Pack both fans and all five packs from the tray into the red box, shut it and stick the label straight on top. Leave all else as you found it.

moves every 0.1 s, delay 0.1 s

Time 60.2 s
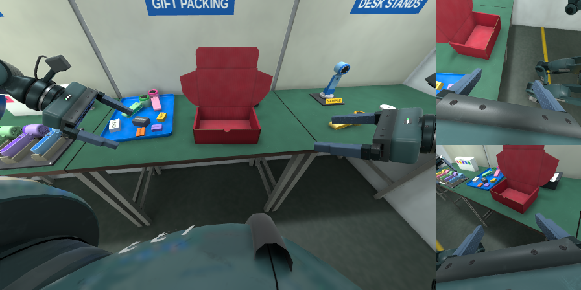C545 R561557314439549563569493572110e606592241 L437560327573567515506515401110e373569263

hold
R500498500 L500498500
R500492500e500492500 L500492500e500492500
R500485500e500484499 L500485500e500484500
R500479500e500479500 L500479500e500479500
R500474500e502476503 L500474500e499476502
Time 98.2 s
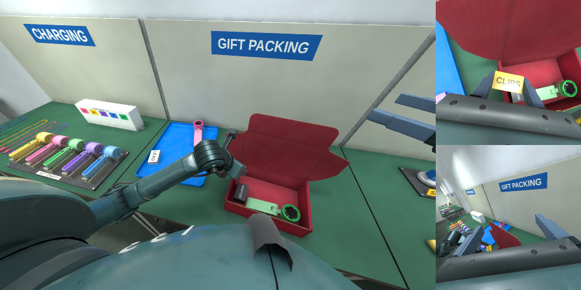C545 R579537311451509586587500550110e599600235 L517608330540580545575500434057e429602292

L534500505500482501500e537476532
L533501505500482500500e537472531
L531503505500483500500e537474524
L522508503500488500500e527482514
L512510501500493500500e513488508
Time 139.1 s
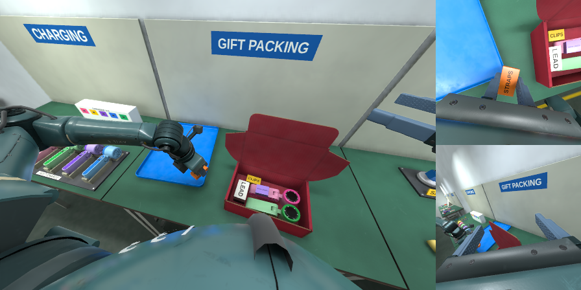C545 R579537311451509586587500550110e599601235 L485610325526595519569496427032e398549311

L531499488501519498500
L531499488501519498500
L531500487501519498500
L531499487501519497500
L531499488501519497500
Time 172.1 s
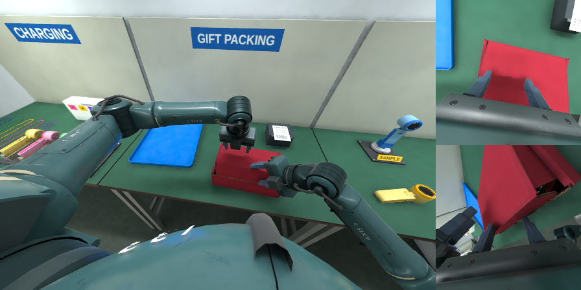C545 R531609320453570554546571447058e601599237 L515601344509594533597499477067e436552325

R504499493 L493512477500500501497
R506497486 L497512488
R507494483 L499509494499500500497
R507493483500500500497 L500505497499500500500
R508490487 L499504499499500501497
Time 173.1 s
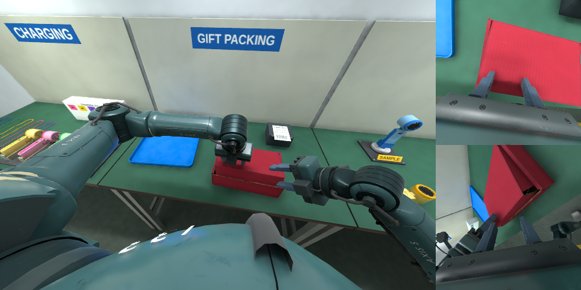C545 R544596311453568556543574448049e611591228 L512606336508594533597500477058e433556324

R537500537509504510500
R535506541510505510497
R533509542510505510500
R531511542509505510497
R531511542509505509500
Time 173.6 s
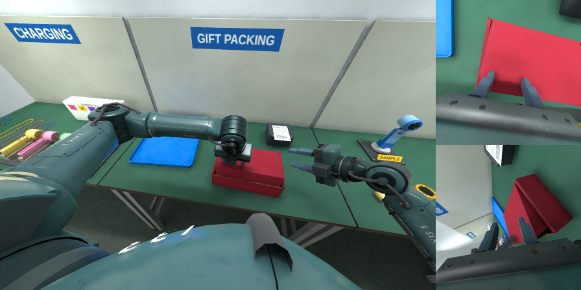C545 R564599333447546571523589460040e611592224 L512607335508594533597500477058e433556324

R531511542510505509497
R531511541510505509500
R530511541509505509497
R530509541509504509500
R528509538509504509497
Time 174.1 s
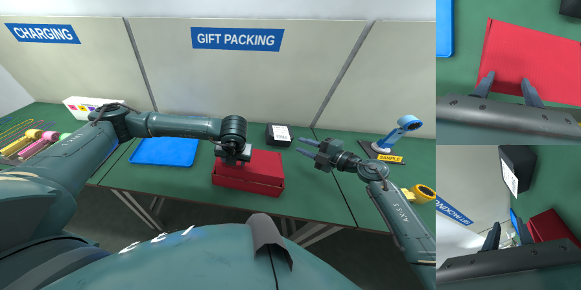C545 R580604353448526581506596473034e604597233 L512607335508594533597500477058e433556324

R520507529507503507500
R512505519504502504497
R505502509 L500501500
R501501503
hold
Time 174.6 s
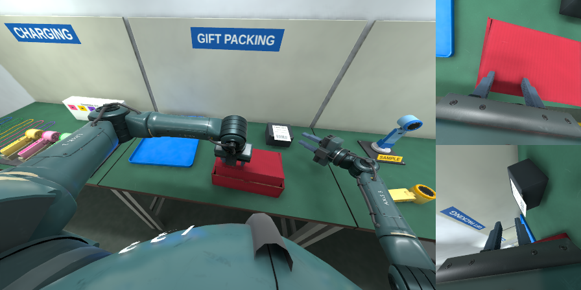C545 R589607364449514585497598482028e596598246 L512607335508594533597500477058e433556324

hold
R498508503 L499506498
R496517507 L499511497
R493526513 L498514496
R491529516501501500494 L499514497
R489523520 L499514497
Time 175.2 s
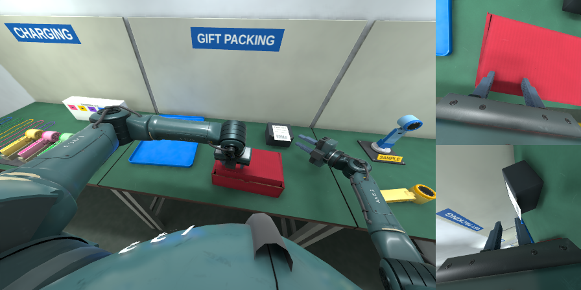C545 R587614367449515585497598481028e593599250 L511611334508594533597500477058e433558323

R487514523 L499513498
R487507522 L499511498
R489504517499500500478 L500510499
R494501509 L500509499
L500507499
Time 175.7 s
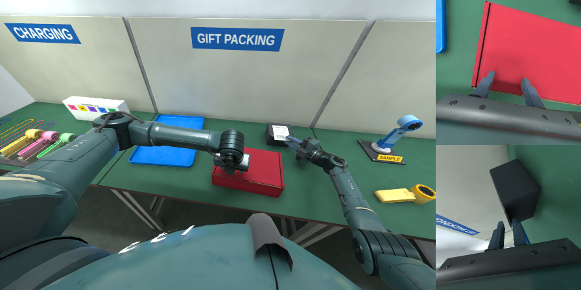C545 R581621377450514585497598482013e585595262 L511617334508594533597500477058e433561322

R500501500 L500505499
hold
hold
R501495500498500500500 L498497500
R501487500497500501500 L496488501500500500468
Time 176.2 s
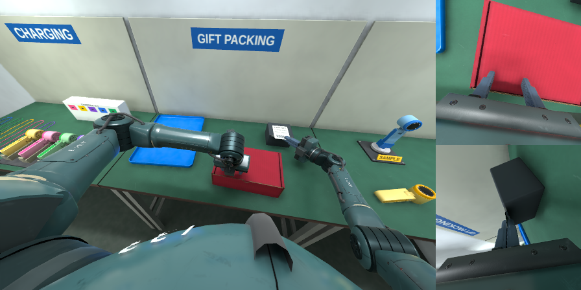C545 R581621379450514586497598482000e585595264 L511618334508594534597500477058e433562322

R501474500496500501500 L493475507501501500500
R501465499494500501500 L490469512501504500500e486478503
R499462498494500501500 L487473521501507499500
R496465495494500501500e517493493 L486482528501509499500
R487472487494501501500e515499485 L485486533501511499500
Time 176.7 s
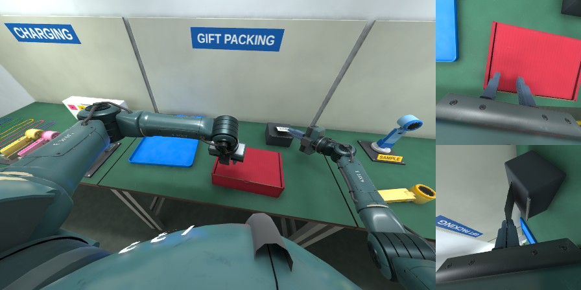C545 R580605378450521584495596473000e594592259 L506606340511593534595500470027e424553322

R476480478495501501500 L486487532501511500500
R468491471497501501500 L488489527501509500500
R465497467 L492493519501507500500
R463501466499501501500 L495497510
R463500467498501501500
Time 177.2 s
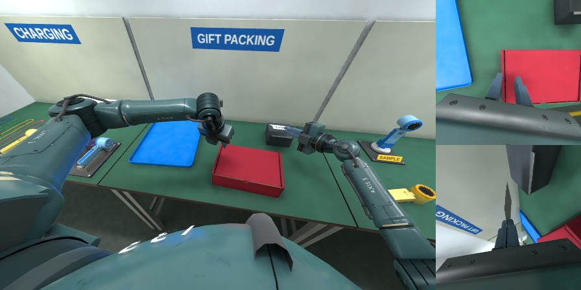C545 R568598366451526583494594467000e599595247 L500601353516593533589500455026e418550321

R462500467498501501500e492515477
R463500467e485519477
R463501466499501501500e481520477 L500500500
R463501467498501500500
R464500468498501500500
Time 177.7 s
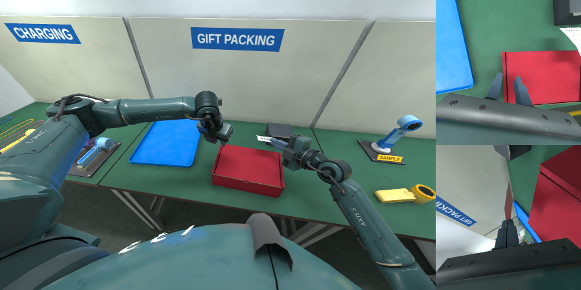C545 R548598348453527584492593465000e594604234 L499600354517593533589500455026e417550321

R467500470
R474501476
R483501485499500500500
R491501493
hold
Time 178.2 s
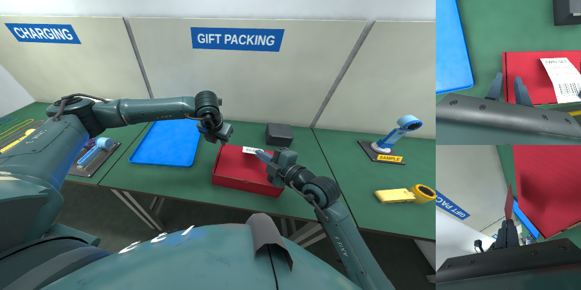C545 R533598335454529584492593463000e583611225 L499600354517593533589500455026e417550321

hold
hold
hold
R500506499 L508501500
R500512498 L517501500
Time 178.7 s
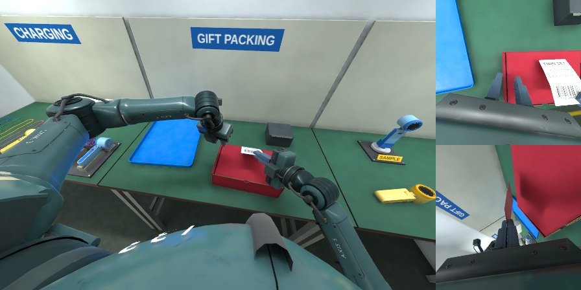C545 R532598334454529584492592463000e582611225 L499600354517593533589500455026e417550321

R500517497e503499491 L526502501
R499519496499500501500 L531502501
R499520494498500501500 L533502501500501499500
R499520493497500501500 L533502501
R499519494496500501500 L533502501
